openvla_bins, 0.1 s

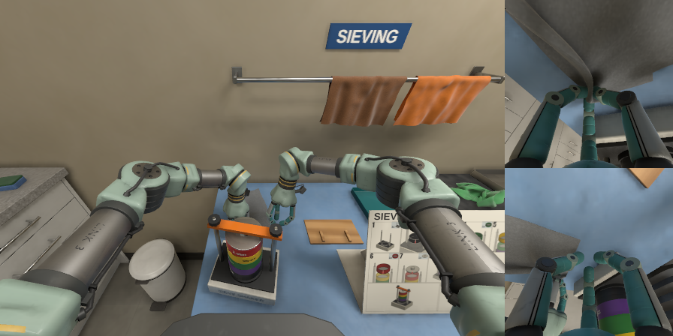R 93 193 677, -15 90 41, 1 42 -91, 18, tips 0 -17 147, 15 9 146, -15 9 146. L -67 236 725, -7 86 51, 100 2 10, 2, tips 0 10 146, 7 -4 145, -8 -5 145. Base. Head 0 36. Camera 1441, 0 -81 -59

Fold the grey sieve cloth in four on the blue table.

124 131 128 128 128 128 33 128 128 128 128 128 128 128 128 128 128 128 128 128 131 123 0 128 128 128 128 128 128 128 128 128 128 128 128 128 128
